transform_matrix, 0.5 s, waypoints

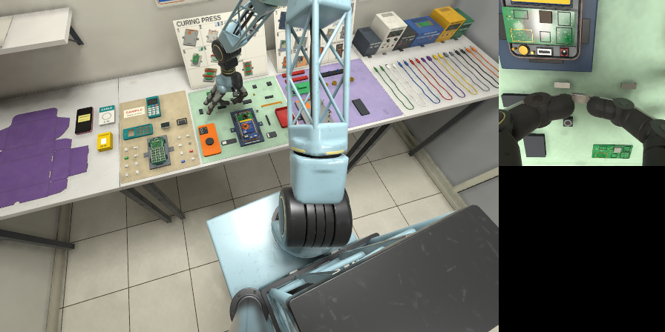R 716 -32 44, -1 2 -100, 13 99 2, 12, tips 0 -20 158, 30 111 167, 0 15 160, -30 113 167. Base. Camera -1 178 831, 42 -18 -89, -39 -92 0
matrix: -0.992 0.126 -0.008 0.716 0.126 0.992 0.024 -0.032 0.011 0.023 -1.000 0.044; gripper: 0.012; thumb: 0.000 -0.020 0.158; index: 0.030 0.111 0.167; middle: 0.000 0.015 0.160; ring: -0.030 0.113 0.167
base: 0.000 0.000 0.000

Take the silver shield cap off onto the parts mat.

matrix: -0.992 0.123 0.000 0.791 0.123 0.991 0.053 0.026 0.006 0.053 -0.999 0.014; gripper: 0.000; thumb: 0.000 -0.017 0.157; middle: 0.000 0.011 0.159; ring: -0.030 0.117 0.163
